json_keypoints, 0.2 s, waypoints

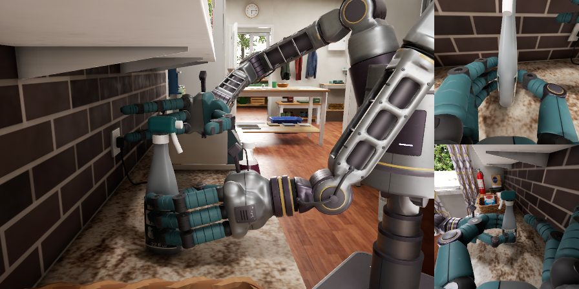R 777 -294 255, 85 53 -7, 53 -85 -1, 95, tips 0 -63 232, 37 164 207, 0 60 235, -37 164 206. L 897 -227 98, 59 -79 -17, -80 -60 1, 45, tips 0 40 231, 37 -29 234, 0 -33 235, -37 -34 234. Camera 1314 350 398, -69 -69 -22, -71 71 0
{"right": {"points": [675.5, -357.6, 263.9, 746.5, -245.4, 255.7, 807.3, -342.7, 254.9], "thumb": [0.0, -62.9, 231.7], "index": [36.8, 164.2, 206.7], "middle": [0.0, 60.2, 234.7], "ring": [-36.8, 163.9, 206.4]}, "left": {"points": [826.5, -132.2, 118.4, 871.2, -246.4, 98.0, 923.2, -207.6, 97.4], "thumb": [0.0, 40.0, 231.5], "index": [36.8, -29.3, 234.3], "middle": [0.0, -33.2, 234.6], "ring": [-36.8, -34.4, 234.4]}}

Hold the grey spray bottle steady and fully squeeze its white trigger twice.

{"right": {"points": [675.1, -357.6, 264.2, 746.0, -245.2, 256.1, 807.2, -343.0, 255.3], "thumb": [0.0, -63.1, 231.8], "index": [36.9, 164.1, 206.8], "middle": [0.0, 60.6, 234.8], "ring": [-36.9, 163.2, 206.5]}, "left": {"points": [837.2, -142.7, 127.1, 887.7, -252.7, 107.0, 928.0, -222.6, 106.6], "thumb": [0.0, 27.0, 227.9], "index": [36.9, -22.2, 232.3], "middle": [0.0, -26.9, 233.3], "ring": [-36.9, -27.6, 232.7]}}
